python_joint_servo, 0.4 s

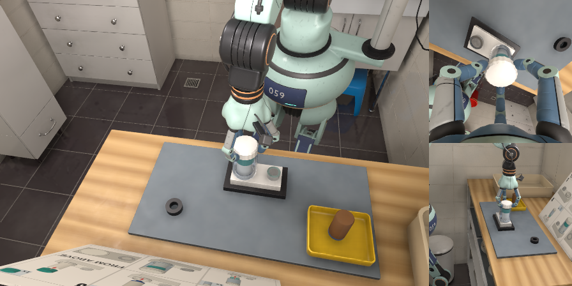R joints -8 18 111 -1 44 78, 433 59 141, 0 0 -100, 36 -93 0, 51, tips 0 -33 145, 30 17 145, -28 16 145. Torso joints 287. Base. Camera 824 263 670, -52 -38 -76, -54 84 -5
arm.servo_j([-0.133, 0.316, 1.943, -0.021, 0.760, 1.354])
arm.gripper.move(0.051)
arm.move_thumb(0.000, -0.033, 0.145)
arm.move_index(0.030, 0.017, 0.145)
arm.move_middle(-0.028, 0.016, 0.145)
torso.move(0.287)
base.move(0.000, 0.000, 0.000)

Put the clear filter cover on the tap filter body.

arm.servo_j([-0.134, 0.319, 1.941, -0.016, 0.762, 2.285])
arm.gripper.move(0.036)
arm.move_thumb(0.000, -0.006, 0.134)
arm.move_index(-0.004, -0.004, 0.126)
arm.move_middle(0.005, -0.002, 0.127)
